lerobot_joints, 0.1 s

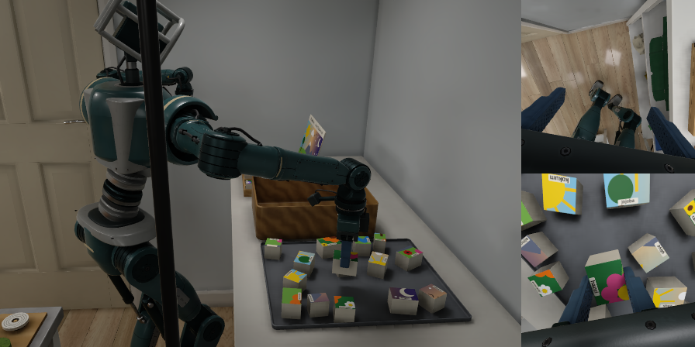R joints 74 118 -90 97 -84 75 -144, 191 -639 90, 0 -1 -100, 84 54 -1, 41. L joints 101 65 -91 121 -81 96 -99, 379 263 191, 0 0 -100, 42 -91 0, 110. Torso joints 402. Base. Camera -568 -1120 630, 66 67 -35, 71 -70 1
{"right_j1.pos": 73.8, "right_j2.pos": 117.7, "right_j3.pos": -89.5, "right_j4.pos": 96.9, "right_j5.pos": -84.5, "right_j6.pos": 75.3, "right_j7.pos": -143.9, "right_grip.pos": 37, "left_j1.pos": 101.5, "left_j2.pos": 64.7, "left_j3.pos": -90.9, "left_j4.pos": 120.6, "left_j5.pos": -80.6, "left_j6.pos": 95.5, "left_j7.pos": -98.8, "left_grip.pos": 100, "t1.pos": 401.7, "forward.pos": 0.0, "left.pos": 0.0, "turn_left.pos": 0.0}

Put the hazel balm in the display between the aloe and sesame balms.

{"right_j1.pos": 72.5, "right_j2.pos": 116.8, "right_j3.pos": -82.3, "right_j4.pos": 102.8, "right_j5.pos": -84.5, "right_j6.pos": 80.6, "right_j7.pos": -131.6, "right_grip.pos": 35, "left_j1.pos": 101.4, "left_j2.pos": 64.7, "left_j3.pos": -90.9, "left_j4.pos": 120.5, "left_j5.pos": -80.7, "left_j6.pos": 95.5, "left_j7.pos": -98.8, "left_grip.pos": 100, "t1.pos": 402.0, "forward.pos": -0.1, "left.pos": 0.3, "turn_left.pos": 0.0}
